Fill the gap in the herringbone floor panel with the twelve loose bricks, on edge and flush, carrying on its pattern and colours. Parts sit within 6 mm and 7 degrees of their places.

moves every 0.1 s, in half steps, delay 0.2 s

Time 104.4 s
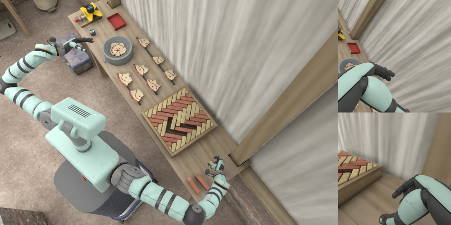C566 R562861331458578546574500567024t512514605i512565605m506536562e522780259 L401754451599510490494462408080t513510603i518411604m503411605e298779409

R507522490
hold
R496496500498500498500
hold
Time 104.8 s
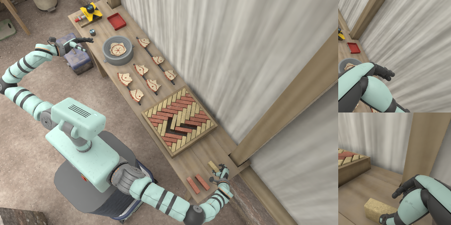C566 R566869326460578548577500564024t512514605i512565605m506536562e523785260 L401754451599510490494462408080t513510603i518411604m503411605e298779409

hold
R498508500t500505500i500495500
R498518500
R498518500t500505500i500495500
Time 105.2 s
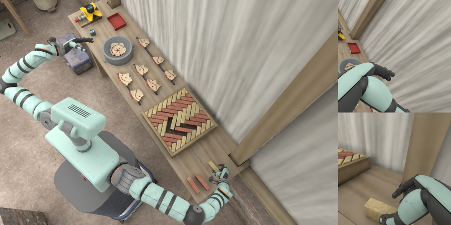C566 R566869326461579547577500564024t512514605i512565605m506536562e523786260 L401754451599510490494462408080t513510603i518411604m503411605e298779409

R498514500t500505500i500495500
R498508500t500505500i500495500
Rt500505500i500494500
Rt500503500i500494500
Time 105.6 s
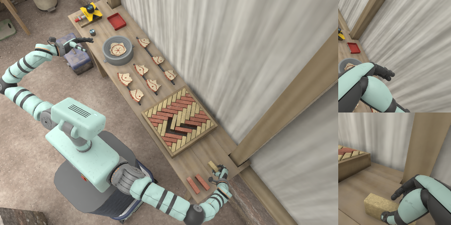C566 R566873326461579547577500564016t513519605i513559605m506536562e523788261 L401754451599510490494462408080t513510603i518411604m503411605e298779409

Rt500501499i500498499
Rt501505498i501495498
Rt501510497i502491497m500500497
hold
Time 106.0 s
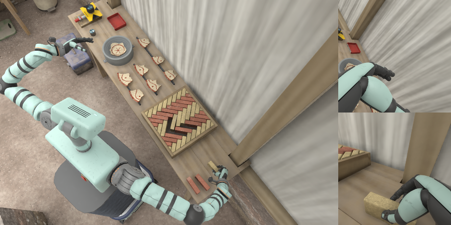C566 R565874326461579547577500564011t513522604i513556605m506536562e523789261 L401754451599510490494462408080t513510603i518411604m503411605e298779409

Rt501508498i501492498
Rm500500497
R498490498
R498466498m500500497
R498436500
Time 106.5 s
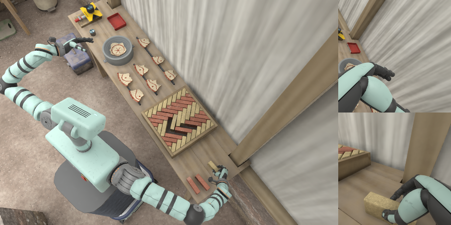C566 R565873326461579547577500564011t513523604i513555605m506536558e523789261 L401754451599510490494462408080t513510603i518411604m503411605e298779409

R490412505500504500500m500500497
R477404518500510500500
R455428541502518500500
R437458557504524498500
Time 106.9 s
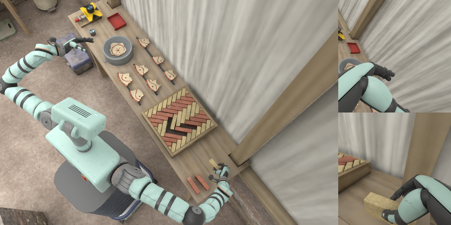C566 R563857328463579549580500561011t513523604i513555605m506536554e520775257 L401754451599510490494462408080t513510603i518411604m503411605e298779409

R444480548502520500500m500501499
R457496533498512502500
R468500526500508502500e488554471
R472496520502508502500e483564465
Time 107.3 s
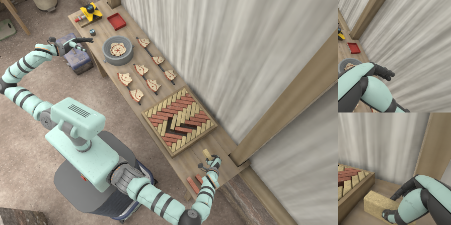C566 R552852339470579553587500549011t513523604i513555605m506537553e518773253 L401754452599510490494462408080t513510603i518411604m503411605e298779409

R475492516502510500500e483566467
R474492520502512498500e482564475
R459494537502516500500e479594482
R435496559500522500500e478630500
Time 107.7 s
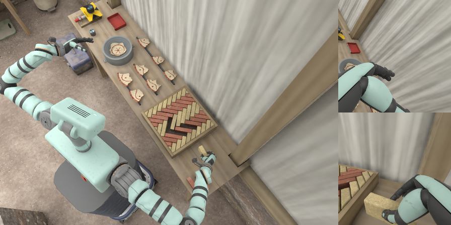C566 R547852343474579555591500542011t513523604i513555605m506537553e514787246 L401754451599510490494462408080t513510603i518411604m503411605e297779409

R422494570500528500500e480642527
R420494572502530498500
R418496572500530498500
R418496574500528500500
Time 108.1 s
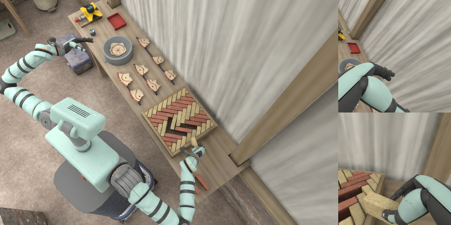C566 R532852358485579560597500524011t513523604i513555605m506537553e509817252 L401754451599510490494462408080t513510603i518411604m503411605e298779409

R420496574500528500500
R420496572500528500500e450606632
R418496572500528500500e431592639
R416498572500528500500e411576638
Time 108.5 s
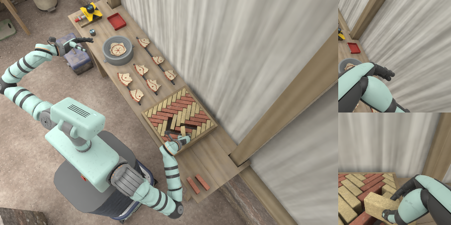C566 R517852373497579562600500505011t513523604i513555605m506537553e504838270 L401754452599510490494462408080t513510603i518411604m503411605e298779409

R425504564500524500500e411552615
R438514551500518500500e413534582
R462512529500512500500e438520547
R487504509e475506518
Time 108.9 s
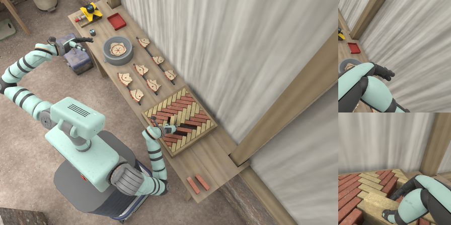C566 R499854389510579561599500484011t513523604i513555605m506537553e482856302 L400754452599510490494462408080t513510603i518411604m503411605e298779409

hold
hold
hold
R498496496
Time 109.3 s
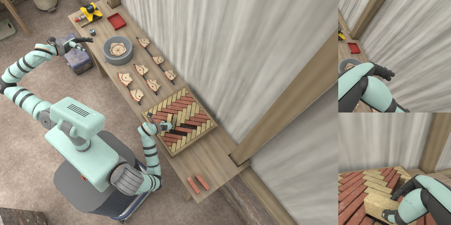C566 R497855391511579561598500482011t513523604i513555605m506537553e479857304 L401754452599510490494462408080t513510603i518411604m503411605e298779409

R500496496502500504500
R506498494505500518500
R513502493506500531500
R517504493507500535500
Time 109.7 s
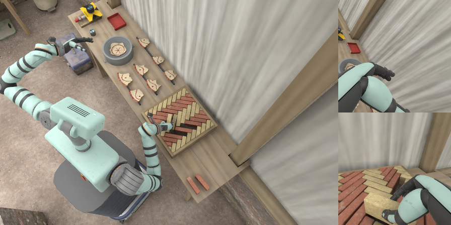C566 R497855391509578561598503482011t513523604i513555605m506537553e479857304 L400754452599510490494462408080t513510603i518411604m503411605e298779409

R515506493506500531500e496502498
R510506495504500520500
R506506496503500510500
hold
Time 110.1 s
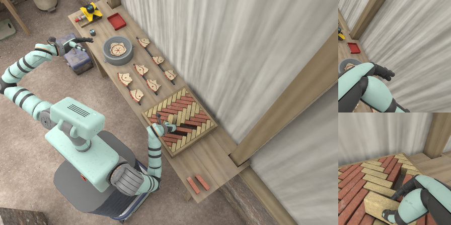C566 R500857390490576565595527483011t513523604i513555605m506537553e477858303 L401754452599510490494462408080t513510603i518411604m503411605e298779409

R502498496500500502500
R506498496
R506496496498500496500
R496496498497500482500
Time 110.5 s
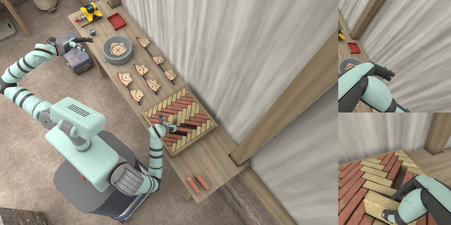C566 R501858390488575565594530483011t513523604i513555605m506537553e477858302 L400754452599510490494462408080t513510603i518411604m503411605e298779409

R488498499496500470500
R484500499495500465500
R484502499494500469500
R490502499496500480500
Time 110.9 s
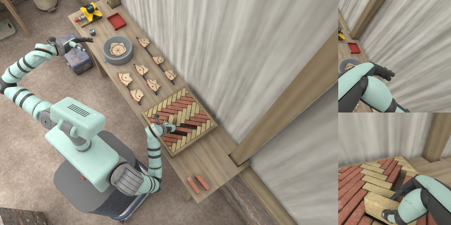C566 R499858390502578563598511482011t513523604i513555605m506537553e479857301 L400754452599510490494462408080t513510603i518411604m503411605e298779409

R494502500499500490500e510496499
R498500498
hold
R500498496
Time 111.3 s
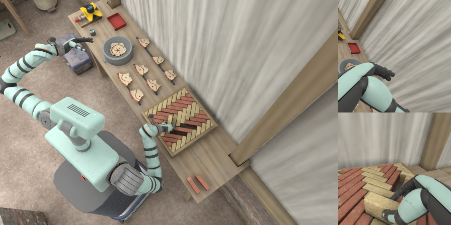C566 R498859391511578561598501482011t513523604i513555605m506537553e480857301 L400754452599510490494462408080t513510603i518411604m503411605e298779409

hold
hold
R500504498
R498512498
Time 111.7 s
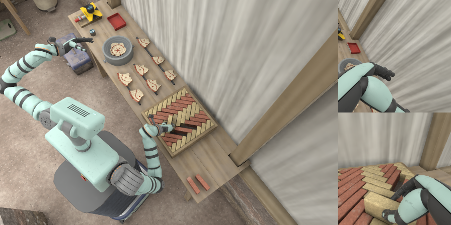C566 R498859391510578561598501482011t513523604i513555605m506537553e480857301 L400754452599510490494462408080t513510603i518411604m503411605e298779409

R498514498
R500514498e494504494
R500512498e489504493
R500510498e488504495
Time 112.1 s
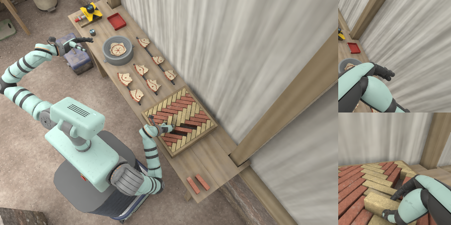C566 R498862391510578561598501482011t513523604i513555605m506537553e480857300 L400754452599510490494462408080t513510603i518411604m503411605e298779409

Re492502495
hold
R500496496
hold
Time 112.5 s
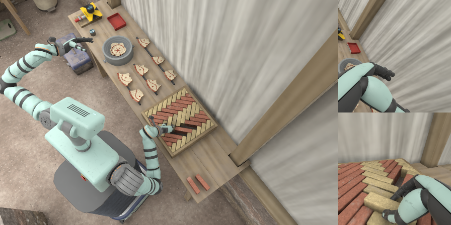C566 R498865391510578561598501482011t513523604i513555605m506537553e478857299 L400754452599510490494462408080t513510603i518411604m503411605e298779409

Rt500506499i501494499
Rt500502500i500498500
Rt500499500i500501500
Rt501499500
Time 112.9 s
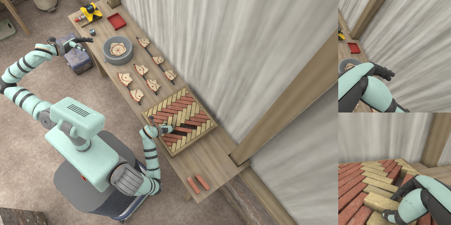C566 R498865391510578561598501482011t512523604i513556605m506537553e478857299 L400754452599510490494462408080t513510603i518411604m503411605e298779409

Rt501498500i500502500
Rt500495500i500505500m500500502
Rt500493500i500507500m500500505
Ri500506500m500499506
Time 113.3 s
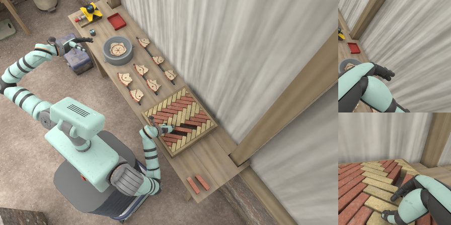C566 R498865391510578561598501482014t513521604i512557605m506537553e478857299 L400754452599510490494462408080t513510603i518411604m503411605e298779409

Rt500496500m500499506
Rm500500504
Rm500500503
hold
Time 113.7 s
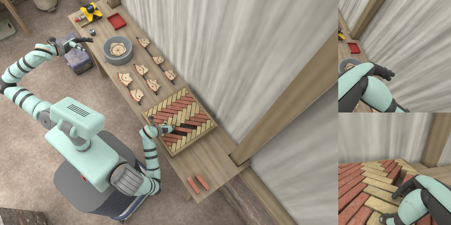C566 R498865391510578561598501482023t513514604i512564605m506537561e478857299 L400754452599510490494462408080t513510603i518411604m503411605e298779409

R502494496
R507480485500496500500
R519468467500490500500
R535470443500482500500e545484433
R546480421500478498500e566466397
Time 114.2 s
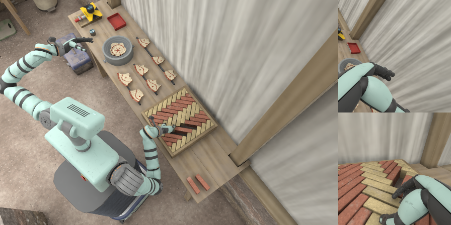C566 R499863390510579561599501483023t513514604i512564605m506536562e479857298 L400754452599510490494462408080t513510603i518411604m503411605e298779409

R553488412500476498500e572444377
R553494410498474500500e570422369
R551498410498474500500e563402366
R551498410500474500500e548382371
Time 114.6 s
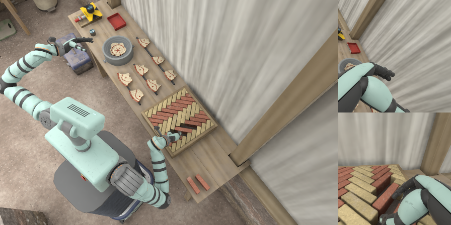C566 R509859372499579562600500501024t513514604i512564605m506536562e495845270 L401754451599510490494462408080t513510603i518411604m503411605e298779409

R553496412500474500500e535368384
R553496412498476498500e524358402
R553496412498476498500
R551498414500474500500
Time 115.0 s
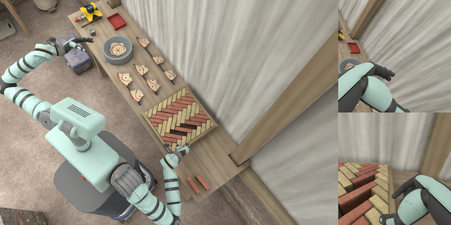C566 R519859355488579560598500519024t513514604i512564605m506536562e502825250 L401754451599510490494462408080t513510603i518411604m503411605e298779409

R551498414500474500500
R551496414500474500500
R551498416500474500500
R551500416500474500500
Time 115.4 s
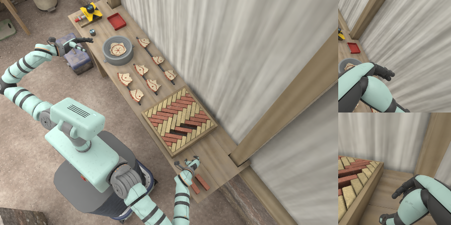C566 R530859335478580556593500537024t513514604i512564605m506536562e503794236 L401754451599510490494462408080t513510603i518411604m503411605e298779409

R549506416498476500500
R546516421498476500500
R535536441500482500500e515512513
R523550462500488500500e510542503
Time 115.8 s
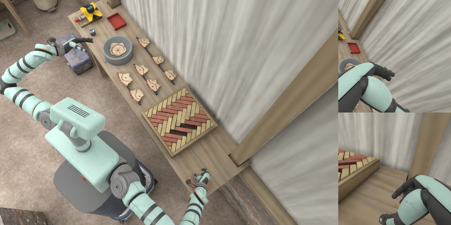C566 R541860316468581550584500555024t513514604i512564605m506536562e506775239 L401754451599510490494462408080t513510603i518411604m503411605e298779409

R509534483500494500500
R500510496500498500500
hold
hold
